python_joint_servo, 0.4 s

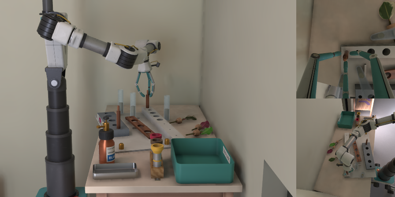R joints 67 0 -77 74 -120 87 -2, 496 202 125, 11 10 -99, -30 -95 -13, 34, tips 0 -24 200, 20 12 200, -20 12 200. Torso joints 480. Base. Camera 442 -2296 705, 2 97 -24, 100 -2 0
arm.servo_j([1.164, 0.006, -1.352, 1.300, -2.097, 1.526, -0.030])
arm.gripper.move(0.034)
arm.move_thumb(0.000, -0.024, 0.200)
arm.move_index(0.020, 0.012, 0.200)
arm.move_middle(-0.020, 0.012, 0.200)
torso.move(0.480)
base.move(0.000, 0.000, 0.000)

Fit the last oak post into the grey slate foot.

arm.servo_j([1.134, -0.099, -1.385, 1.039, -2.064, 1.533, -0.152])
arm.gripper.move(0.023)
arm.move_thumb(0.000, -0.018, 0.200)
arm.move_index(0.015, 0.009, 0.200)
arm.move_middle(-0.016, 0.009, 0.200)
